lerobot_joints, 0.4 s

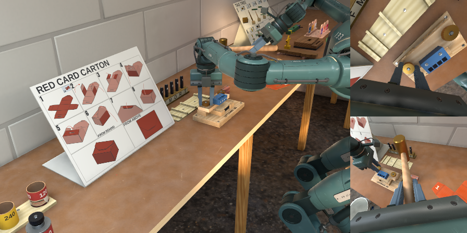R joints 113 38 -95 131 63 -68 -104, 435 -33 199, 66 34 -67, 46 -89 0, 23. L joints 96 42 -96 88 94 -88 -18, 517 220 67, 0 0 -100, -90 -45 0, 29. Torso joints 265. Base. Camera 38 1268 613, 45 -76 -47, -87 -49 -4
{"right_j1.pos": 113.1, "right_j2.pos": 37.8, "right_j3.pos": -95.3, "right_j4.pos": 131.2, "right_j5.pos": 63.5, "right_j6.pos": -67.7, "right_j7.pos": -104.2, "right_grip.pos": 21, "left_j1.pos": 95.8, "left_j2.pos": 42.1, "left_j3.pos": -95.7, "left_j4.pos": 88.3, "left_j5.pos": 94.3, "left_j6.pos": -88.1, "left_j7.pos": -17.7, "left_grip.pos": 26, "t1.pos": 264.6, "forward.pos": 0.0, "left.pos": 0.0, "turn_left.pos": 0.0}

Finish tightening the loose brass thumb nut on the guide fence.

{"right_j1.pos": 113.0, "right_j2.pos": 38.1, "right_j3.pos": -95.3, "right_j4.pos": 131.9, "right_j5.pos": 61.9, "right_j6.pos": -67.7, "right_j7.pos": -103.3, "right_grip.pos": 0, "left_j1.pos": 94.9, "left_j2.pos": 42.4, "left_j3.pos": -94.5, "left_j4.pos": 88.2, "left_j5.pos": 93.8, "left_j6.pos": -88.7, "left_j7.pos": -69.8, "left_grip.pos": 18, "t1.pos": 265.0, "forward.pos": 0.0, "left.pos": 0.0, "turn_left.pos": 0.0}
